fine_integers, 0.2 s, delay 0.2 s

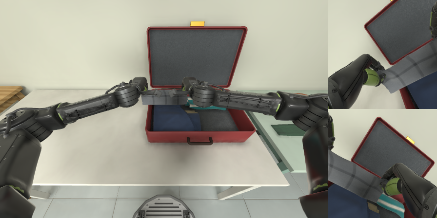R 591 -102 250, 46 9 -88, 89 0 46, 0, tips 12 47 121, 17 57 125, 4 56 125, -12 54 120, -27 53 109. L 590 93 251, 46 -8 -88, -89 0 -46, 0, tips 14 -46 122, 20 -56 126, 3 -54 125, -13 -49 121, -28 -50 110. Base. Head 0 46. Camera 105 -2 625, 69 0 -72, 0 -100 0
59052,-10219,25048,19631,20081,5817,0,1217,4692,12091,1732,5726,12498,409,5569,12479,-1249,5384,11955,-2723,5345,10919,58981,9307,25106,-19569,20012,-5597,0,1408,-4563,12196,2002,-5629,12619,313,-5388,12474,-1288,-4855,12134,-2773,-5042,10951,0,0,0,6,8009

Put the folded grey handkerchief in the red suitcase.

59031,-10211,25075,19618,20068,5800,0,1910,7163,10707,1946,3751,11650,471,4681,12039,-1248,5367,11947,-2716,5341,10920,58959,9399,25116,-19577,20010,-5618,0,1961,-7370,10610,1964,-3376,11597,429,-4534,12069,-1289,-4894,12135,-2763,-5085,10952,1266,-5139,6,7,7991
